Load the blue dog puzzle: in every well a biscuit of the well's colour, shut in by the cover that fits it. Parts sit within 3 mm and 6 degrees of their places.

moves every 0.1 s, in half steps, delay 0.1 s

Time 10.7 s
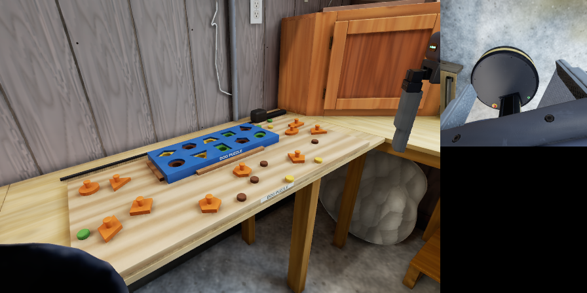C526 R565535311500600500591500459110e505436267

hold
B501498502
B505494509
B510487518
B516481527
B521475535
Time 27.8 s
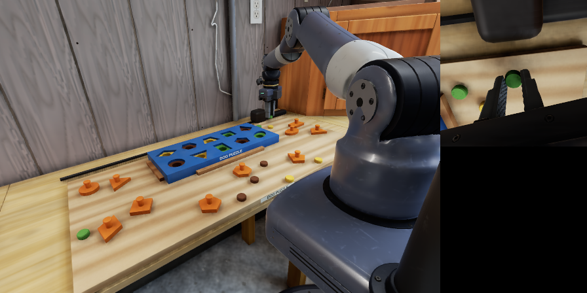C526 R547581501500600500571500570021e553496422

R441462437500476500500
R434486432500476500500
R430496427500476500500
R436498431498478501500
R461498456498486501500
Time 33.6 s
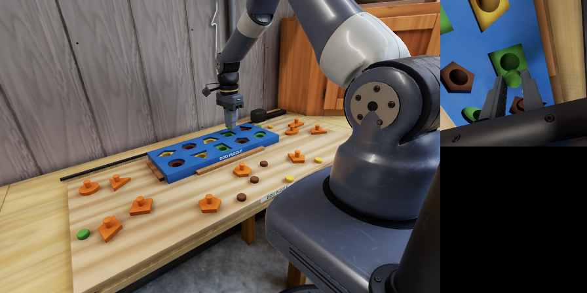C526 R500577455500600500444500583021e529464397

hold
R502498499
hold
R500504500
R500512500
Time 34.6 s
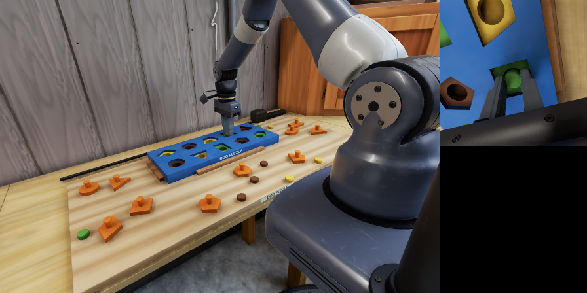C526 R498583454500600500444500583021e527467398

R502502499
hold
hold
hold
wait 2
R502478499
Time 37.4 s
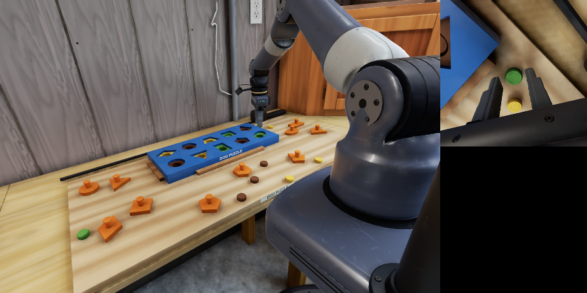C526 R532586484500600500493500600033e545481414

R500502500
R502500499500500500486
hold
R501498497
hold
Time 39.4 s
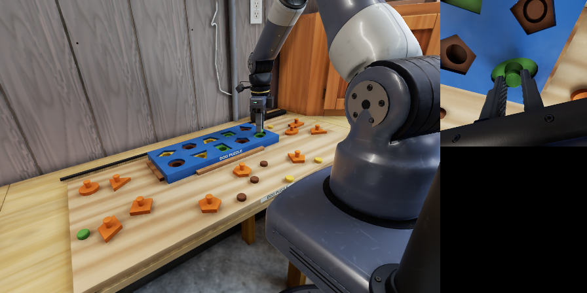C526 R528577448500600500537500593021e543456394

R502510499
R502520499
R500522500
R500518500
R502512499
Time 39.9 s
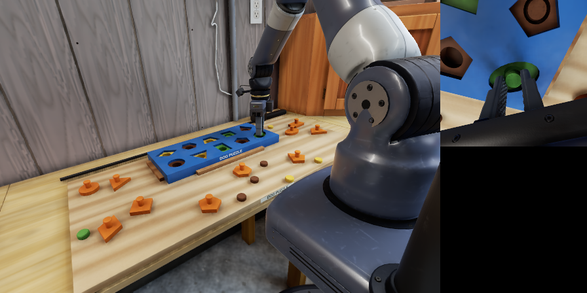C526 R528581448500600499537501593021e543458396

R502508499503500501507
hold
R501500497500500500500
hold
hold
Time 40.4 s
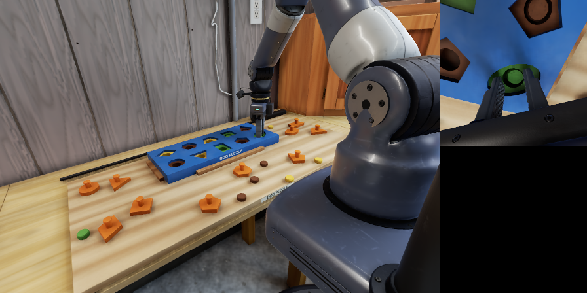C526 R528583448500600500537500593028e542459397

hold
R501478502
R504460509
R519468540500502500500
R536488569500504500500
R543500586500506500500
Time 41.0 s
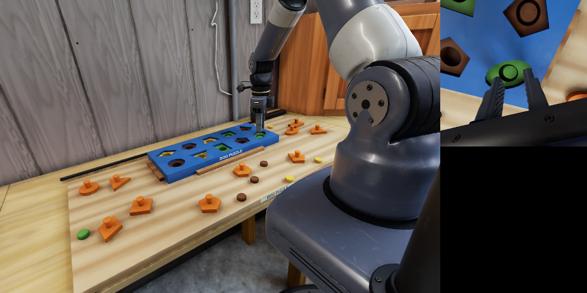C526 R529577452500600500537500593028e544457396

R543502588500506500505
R542502586500506500500
R539504581500506500500
R532508567
R524512544502504499500
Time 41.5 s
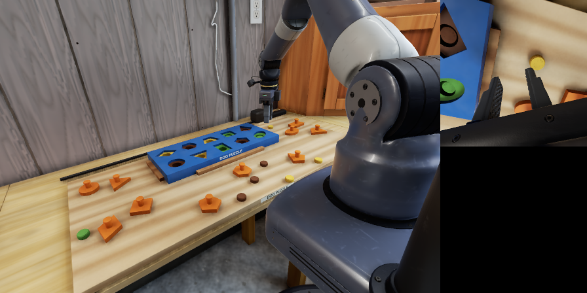C526 R541578476500600499543501590033e550470408

R511506519
R503500505
hold
hold
R501520497
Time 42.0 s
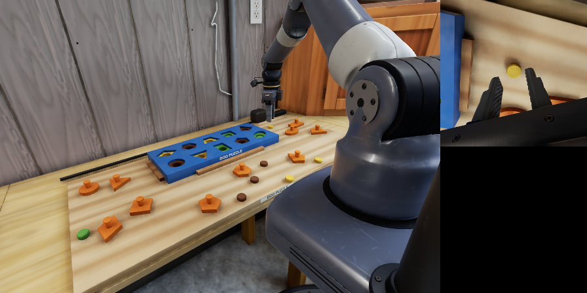C526 R544580482500600500544500590033e551475411

R503538496
R504536498
R502520499
R499508498
hold
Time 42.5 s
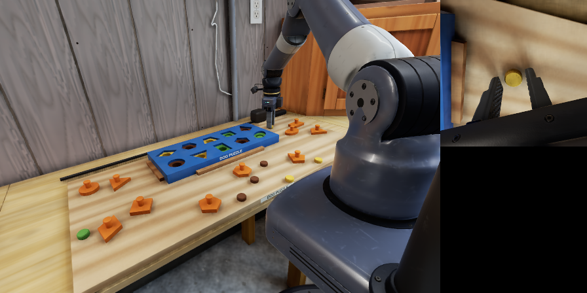C526 R544587482500600500544500590033e551478414

R501498497
R502498499501500502486
hold
hold
hold
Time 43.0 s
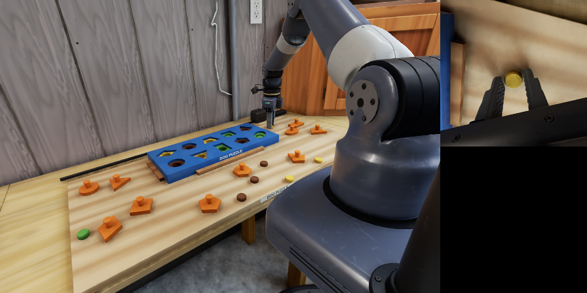C526 R544587482500600500544500590024e552478414

R501494497
R498474496
R492454493
R466446476500502500500
R438450459500504500500
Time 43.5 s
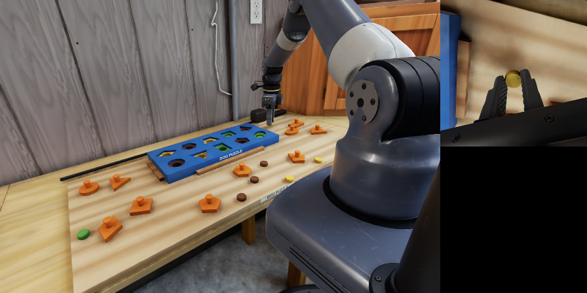C526 R544582481500600500544500590021e551475412

R418466446500504500500
R414484441500504500500
R412494442500506500500
R411498441498506501500
R409498440498506501500
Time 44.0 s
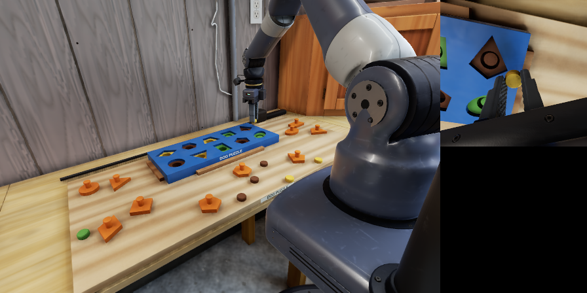C526 R522575468500600501548500588021e541465402

R411498441
R412498442500504500500
R412500442500506500500
R414504441500506500500
R415506443
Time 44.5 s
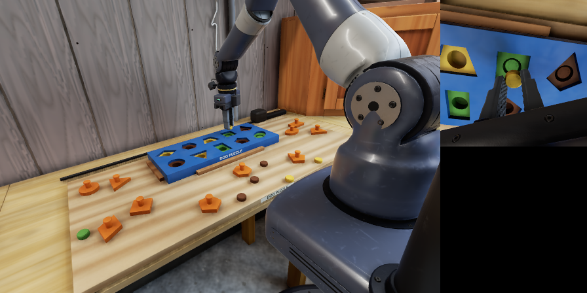C526 R497575452501600500552500585021e528463394

R434508454499504503500
R454510469499504503500
R480506485
hold
R502498499
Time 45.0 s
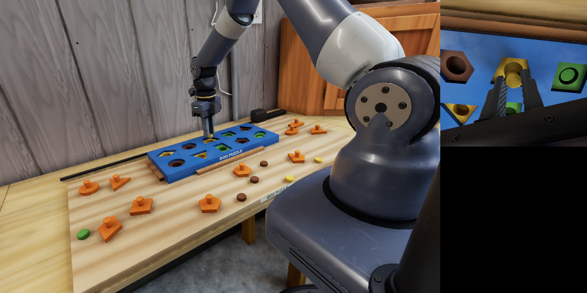C526 R481577442500600500555500583021e519464390

hold
R502500499
R502508499
R502518499
R502520499
R502518499
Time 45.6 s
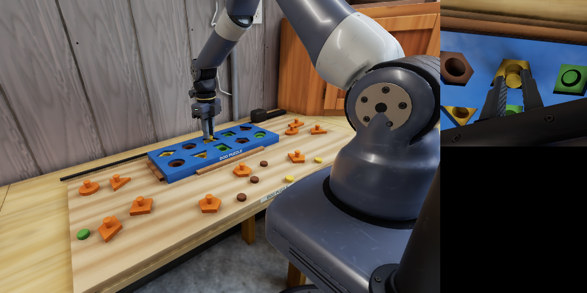C526 R481580442500600500555500583021e519465391

R502514499
R502508499500500500503
hold
hold
hold
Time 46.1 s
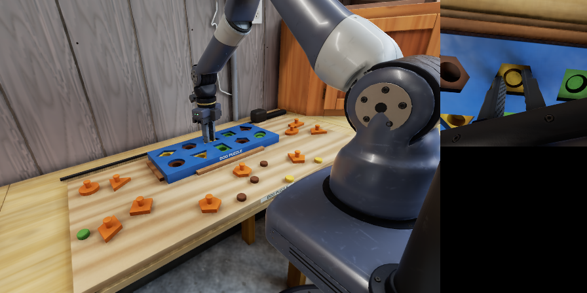C526 R481583442500600500555500583024e518467392

hold
hold
R504478498500500500497
R510462493
R534468470
R561486446500502500500
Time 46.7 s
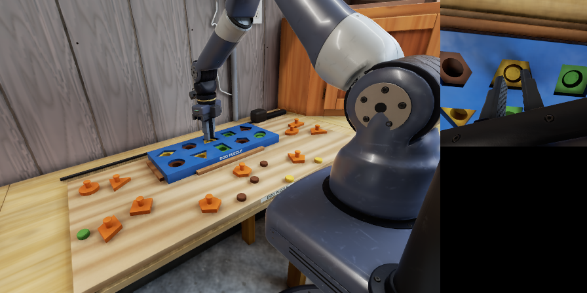C526 R482579442500600500555500583021e519464390

R572494438
R574498438500502500512
R572500437
R573500436500502500500
R574500438499504498500
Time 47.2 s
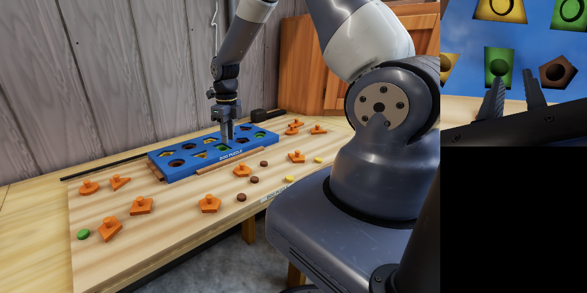C526 R500577425499600500556500583031e529452382

R572500438
R572502437500502500500
R569506440500502500500
R556510451
R538510468
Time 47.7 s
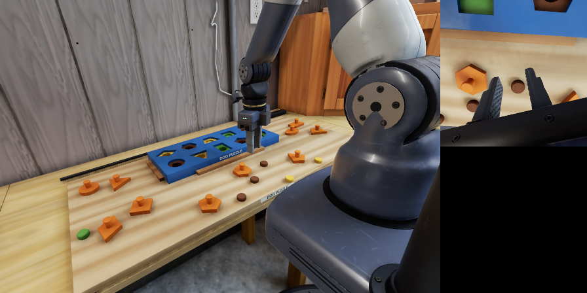C526 R519578408500600500558500581033e538444374

R519506484
R506502495
hold
R500500500500502500500
hold
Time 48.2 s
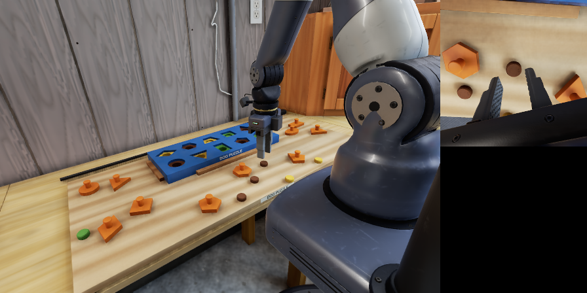C526 R524580404500600500558500581033e540443373

hold
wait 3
R501500502
hold
hold
R502500499
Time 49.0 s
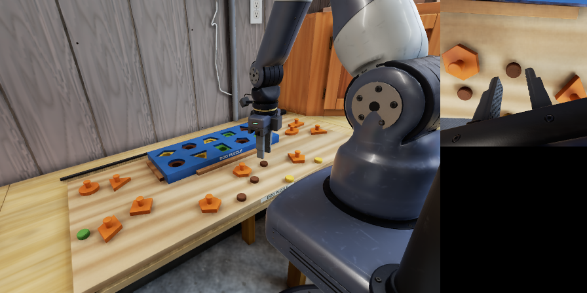C526 R524580404500600500559500581033e540444374

hold
R502510499
R502530499
R502538499
R502530499
R500514500
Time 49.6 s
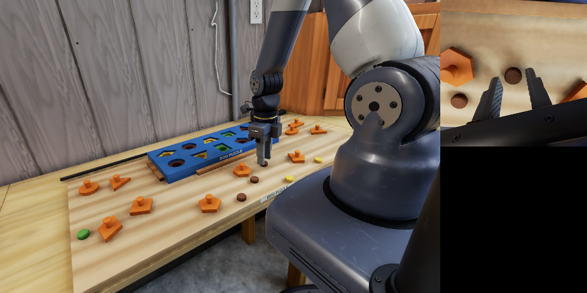C526 R524586404500600500559500581033e537447378

R500504500
hold
hold
R502500499500500500486
hold
hold
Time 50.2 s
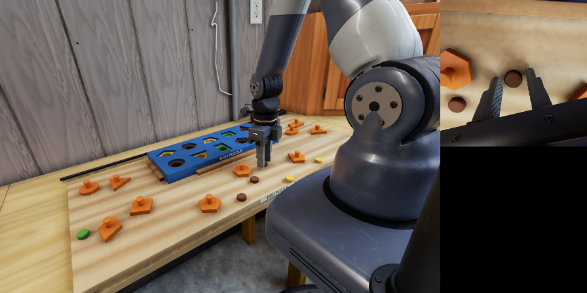C526 R524587404500600500559500581030e536448380

R500498500
R500486500
R500466500
R493452517
R481446547
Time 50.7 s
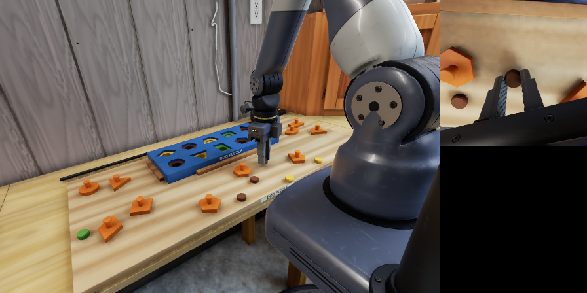C526 R524584404500600500559500581021e538446377

R469458570
R463476584500502500500
R460494592
R461502594500502500500
R468508580500502500500
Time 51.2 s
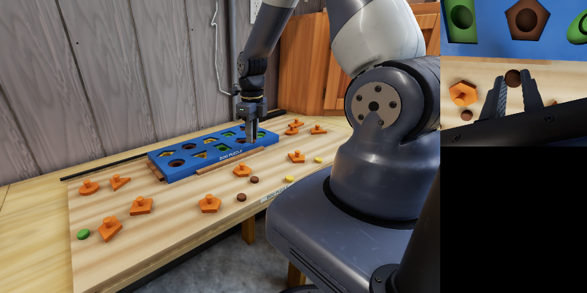C526 R516575423500600500560500580021e538447379

R477512558
R485512534
hold
R499500503
hold
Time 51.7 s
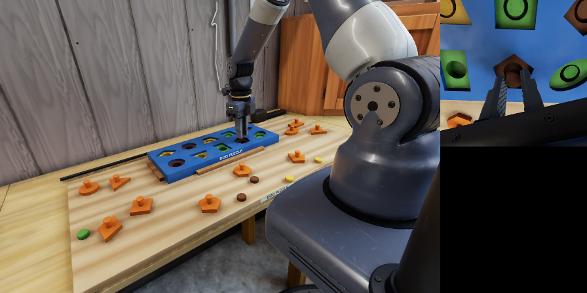C526 R510578437500600500560500580021e534454388

hold
R501508497
R501518497
R502522499500502500500
R502518499
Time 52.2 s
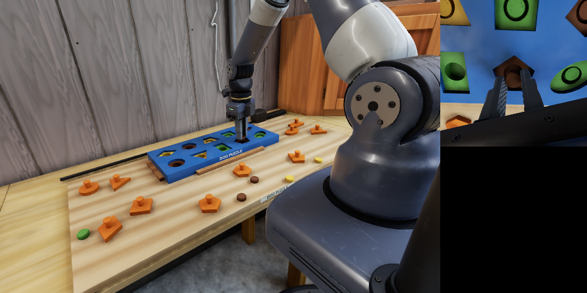C526 R510580437500600500560500580021e533455389

R502512499
R501508497500500500503
hold
hold
hold
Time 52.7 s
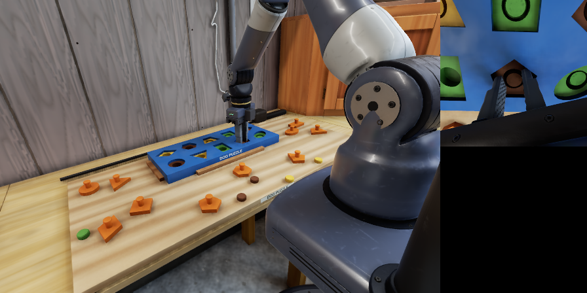C526 R510583437500600500561500579024e533457391

hold
R505478497
R514462493
R545470474500506500500
R577488456500512500500
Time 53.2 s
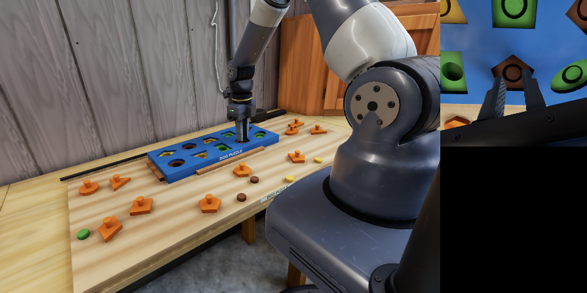C526 R511579436500600500561500579024e534454388

R591496449500514500500
R593498449500516500509
R591498449500516500500
R591500449500514500500
R592500447500514500500
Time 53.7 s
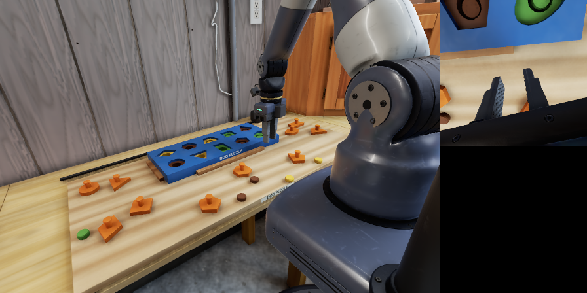C526 R534577423500600500571500570033e547446381

R592500447499516498500
R591502449499516498500
R587506451499514498500
R570510462500512500500
R548512475500508500500
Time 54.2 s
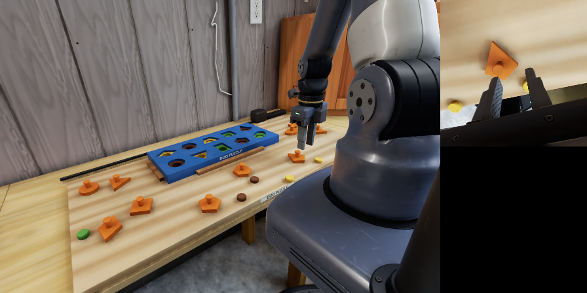C526 R559578409500600500580500559033e560442375

R525508488499504498500
hold
hold
hold
R501522497
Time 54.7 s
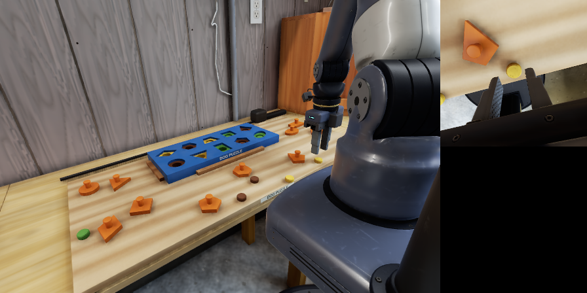C526 R566580405500600500583500556033e563442376

R503540496
R501536497
R500520500
R500510500
hold
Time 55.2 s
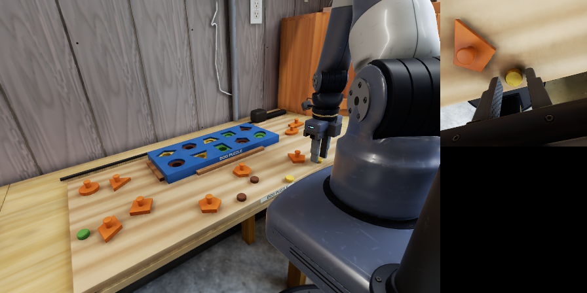C526 R566587404500600500583500556033e564446383

hold
R500498500500500500486
hold
hold
hold
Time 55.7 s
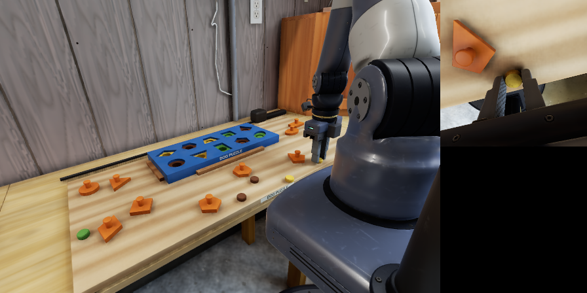C526 R566587405500600500583500556022e564447384

R501496497
R499476498
R491456500
R460448504
R426452507
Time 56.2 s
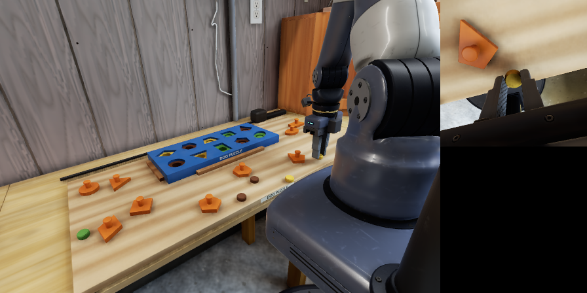C526 R565582405500600500583500556021e563443378

R405468510
R399486511
R395496513
R394500511
R394500511
